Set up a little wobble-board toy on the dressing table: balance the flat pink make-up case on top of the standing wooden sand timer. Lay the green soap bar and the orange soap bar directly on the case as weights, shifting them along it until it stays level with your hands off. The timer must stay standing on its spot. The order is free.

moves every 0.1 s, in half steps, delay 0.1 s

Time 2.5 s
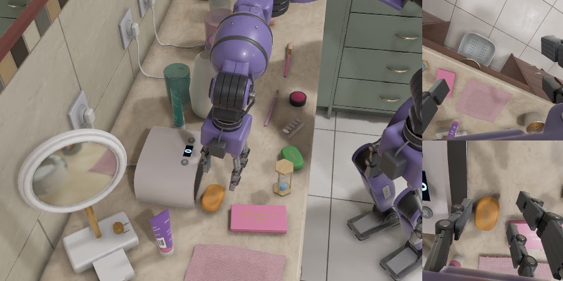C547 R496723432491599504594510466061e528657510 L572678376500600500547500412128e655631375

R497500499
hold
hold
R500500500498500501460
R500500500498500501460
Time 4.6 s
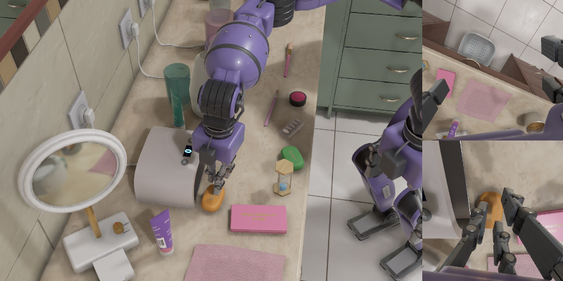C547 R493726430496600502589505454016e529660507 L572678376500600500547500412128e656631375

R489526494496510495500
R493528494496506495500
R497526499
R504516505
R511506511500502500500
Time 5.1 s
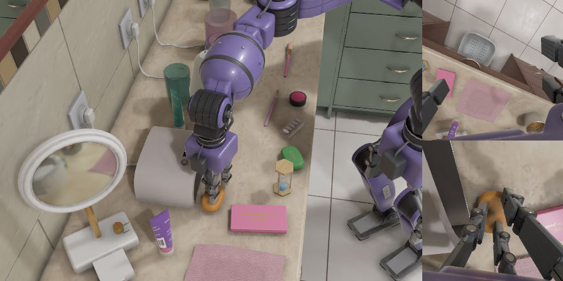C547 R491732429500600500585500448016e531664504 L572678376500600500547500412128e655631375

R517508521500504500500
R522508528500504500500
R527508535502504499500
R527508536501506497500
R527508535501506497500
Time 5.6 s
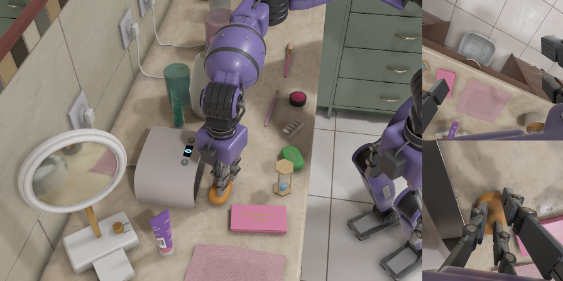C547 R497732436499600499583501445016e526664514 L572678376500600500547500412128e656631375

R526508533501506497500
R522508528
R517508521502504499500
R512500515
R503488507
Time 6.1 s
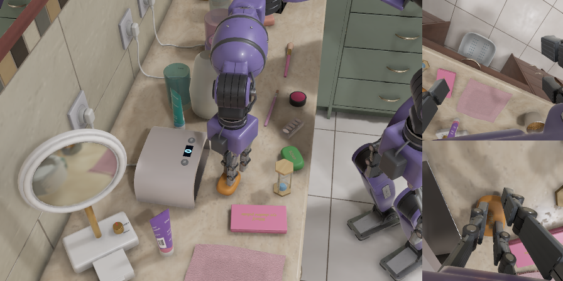C547 R503732442499600500581501441016e523663524 L572678376500600500547500412128e655631375

R499476503
R502470499499500498500
R502478499
hold
hold
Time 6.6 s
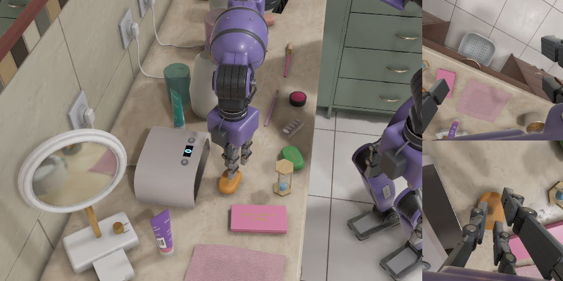C547 R503727443500600499581500441016e523660525 L572678376500600500547500412128e655631375

hold
R500500500500500500540
R499500496500496500540
R495500493500490500540
R494500490500486500540
R493500488500482500540
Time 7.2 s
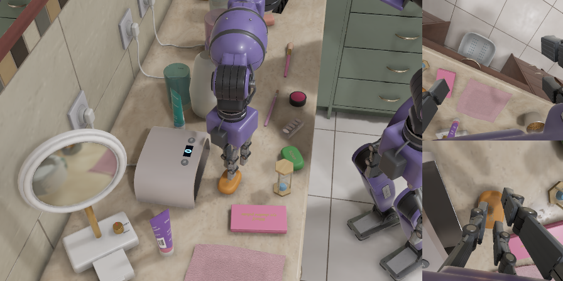C547 R502727442500600500583500445021e523660524 L572678376500600500547500412128e656631375

R495500487501482502540
R493500488501484502529
R494500490500486500500
R495500493500490500500
hold
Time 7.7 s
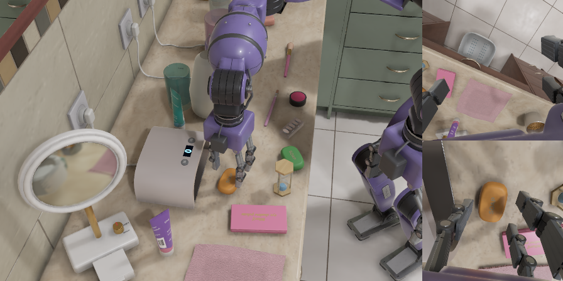C547 R501727439500600500590500457066e524661520 L572678376500600500547500412128e655631375

R500500500500498500500
hold
hold
hold
hold
R500512500
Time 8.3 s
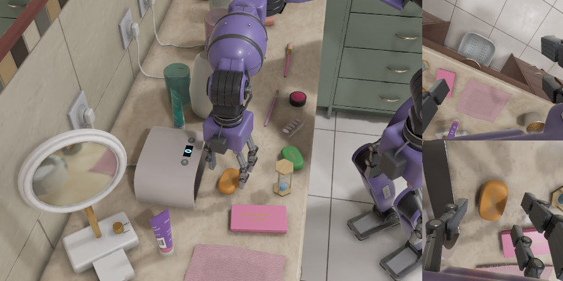C547 R501727439500600500592500460075e524661520 L572678376500600500547500412128e655631375

R500524500
R500534500
R499538498
R502534499
R500524500
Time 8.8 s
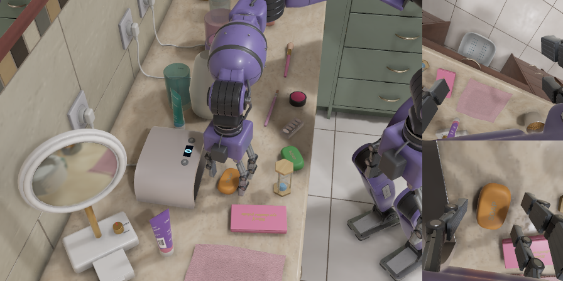C547 R501735438500600500592500460075e524664519 L572678376500600500547500412128e656631375

R498512501
hold
hold
hold
R500498500498500501470
hold
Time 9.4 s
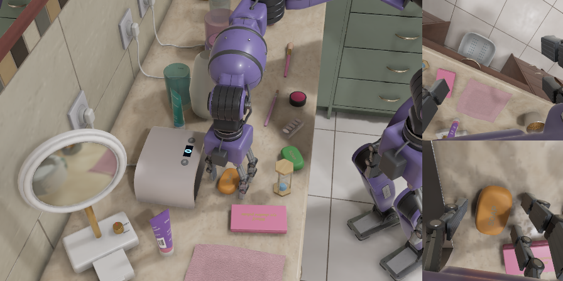C547 R501737439500600500592500460075e525666519 L572678376500600500547500412128e656631375

R500500500
hold
hold
hold
hold
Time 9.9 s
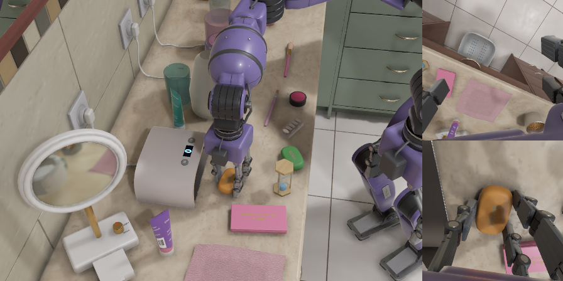C547 R500737439499600499592500460047e524666520 L572678376500600500547500412128e656631375

hold
R502492499500500500497
R501476497500502500500
R500464496500510500500
R502466495500522500500
R502472493502530499500
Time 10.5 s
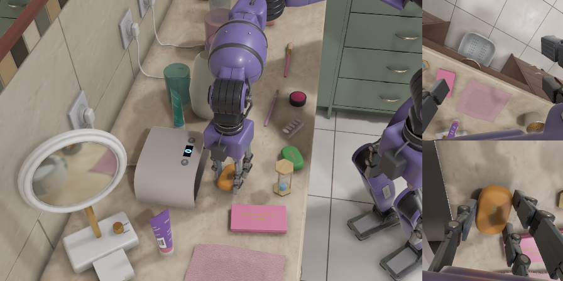C547 R501732438499600499589500455047e524664519 L572678376500600500547500412128e656631375

R502474488500534500500
R503474481500534500500
R505476479500534500500
R506482476500534500500
R507486474500534500500
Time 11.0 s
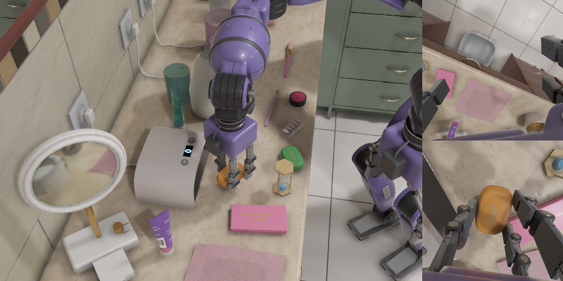C547 R502725433500600500567500426047e526660514 L572678376500600500547500412128e655631375

R506490472500534500500
R507494469500534500500
R507498469500534500500
R505502470498534501500
R505502470498534501500
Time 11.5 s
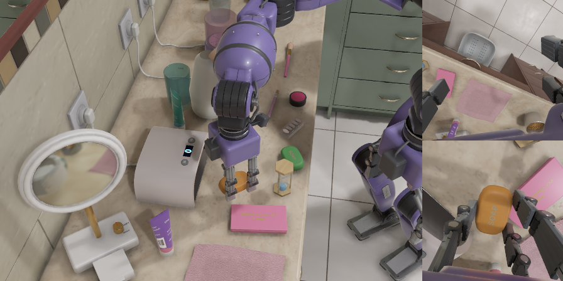C547 R504723425500600500542500409047e529660506 L572678376500600500547500412128e655631375

R507502469500534500500
R507504469500534500500
R506506472501532502500
R506508472501532502500
R506508472498532501500
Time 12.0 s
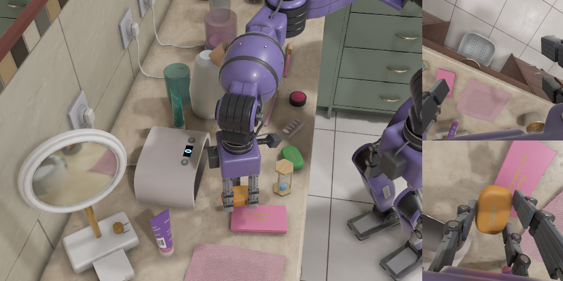C547 R505725417500600500511500401047e535660497 L572678376500600500547500412128e655631375

R506512476498526501500
R503516481500514500500
R504516488500506500500
hold
hold
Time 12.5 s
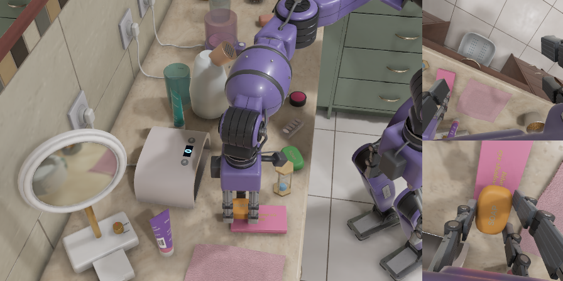C547 R506728412500600500494500400047e540663489 L572678376500600500547500412128e655631375

hold
R497512499
R497522499
R500524500
R500518500
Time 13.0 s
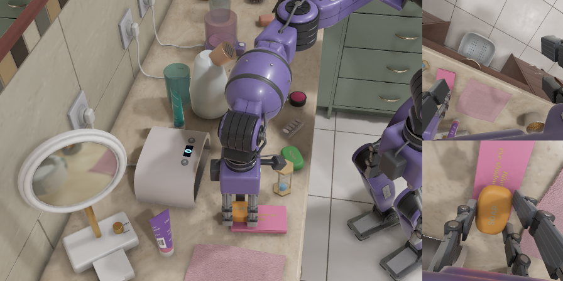C547 R506732412500600500494500400047e540664489 L572678376500600500547500412128e655631375

hold
hold
hold
R500502500500500500528
hold
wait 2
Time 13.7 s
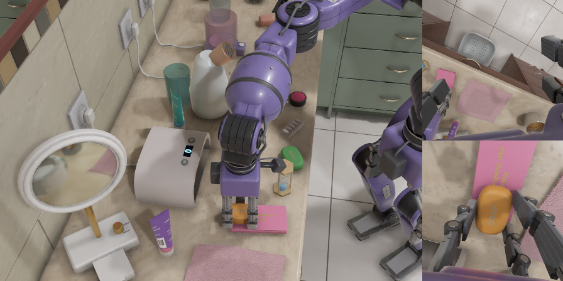C547 R506733412500600500494500400051e540665489 L572678376500600500547500412128e655631375

hold
hold
R500496500
R500476500500502500500
R500452500500506500500
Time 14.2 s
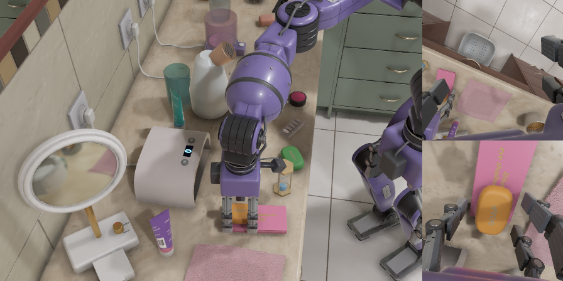C547 R506733412500600500494500400075e540665489 L572678376500600500547500412128e655631375

R500426500500512500500
R500410500500518500500
R500398500500522500500
R503398501500524500500
R501398502500524500500
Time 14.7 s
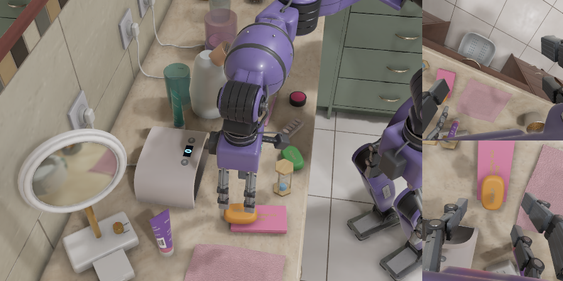C547 R506706412499600499476499403075e540651489 L572678376500600500547500412128e655631375

R500398500502524499500
R502396499501524497500
R507398502500524500500
R520406513500524500500
R537422524500522500500
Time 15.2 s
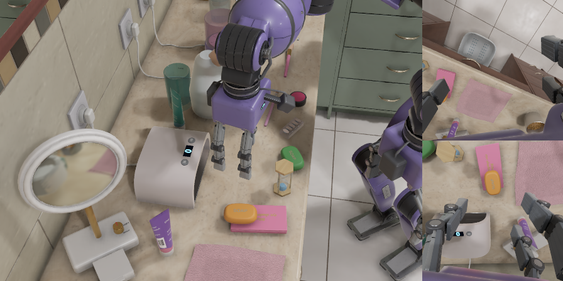C547 R507681412500600500456499410075e546639485 L572678376500600500547500412128e655631375

R551454536500520500500
R564484543500520500500
R570500552501520497500
R574506563501522497500
R571510575501524497500e461496586
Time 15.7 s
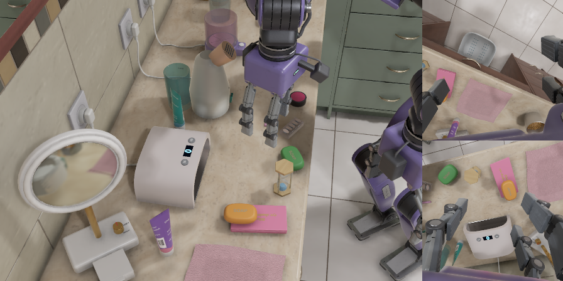C547 R524672424499600499439499421075e535633503 L572678376500600500547500412128e655631375

R560510586501522497500e466498587
R549512592501522497500e469504590
R540518596500524496500
R530536587500524496500
R523564568501524497500
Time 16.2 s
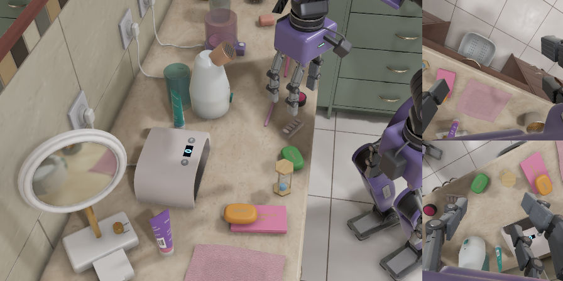C547 R539677450498600498421498439075e525633532 L572678376500600500547500412128e656631375

R512588542503524497500
R505602517503522497500
R501606504501522497500
R501606502500524500500e493544503
R501602502500524500500e494538502
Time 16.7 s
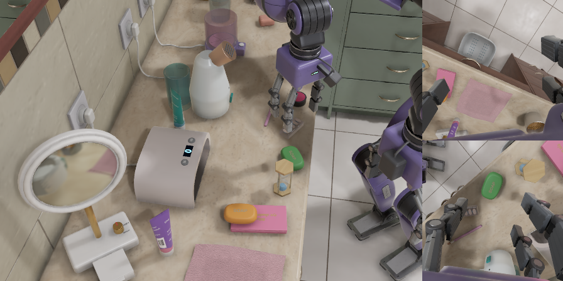C547 R540701455499600500410499456075e522643538 L572678376500600500547500412128e656631375

R500598500499522498500
R500586500499518498500
R500566500500512500500
R502542499
R502518499498502501500
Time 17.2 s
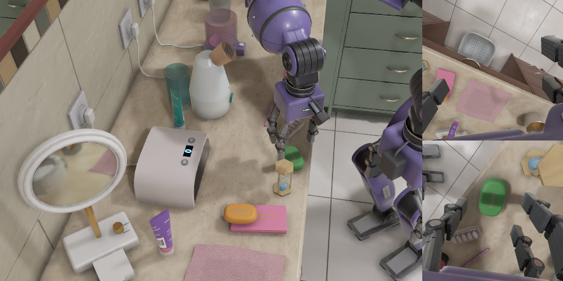C547 R540724456500600500404500472075e521655537 L572678376500600500547500412128e655631375

R500502500
hold
hold
hold
R500514500
R500528500
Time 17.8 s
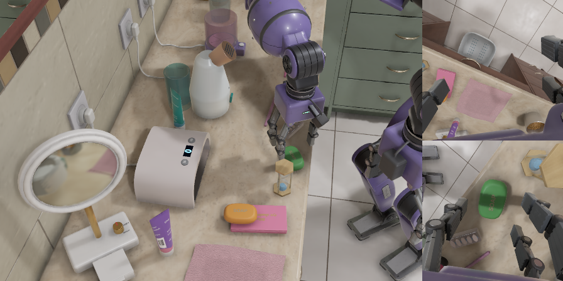C547 R540725455500600499404500472075e521656538 L572678376500600500547500412128e655631375

R500542500
R500548500
R500544500
R500530500
R500516500
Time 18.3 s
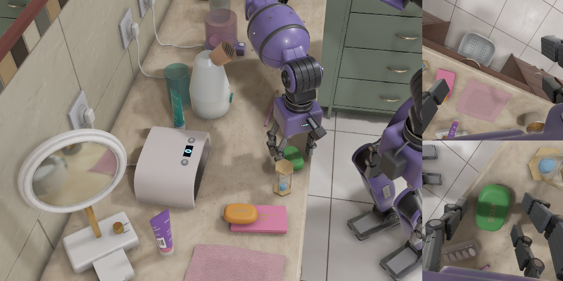C547 R540736455500600500404500472075e521663537 L572678376500600500547500412128e655631375

hold
hold
R500500500500500500470
hold
hold
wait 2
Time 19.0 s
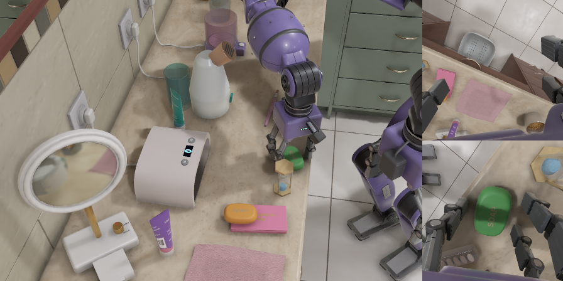C547 R540738455500600499404500472071e521663537 L572678376500600500547500412128e655631375

hold
R500496500
R500478500
R500454500500498500497
R502432499500492500500
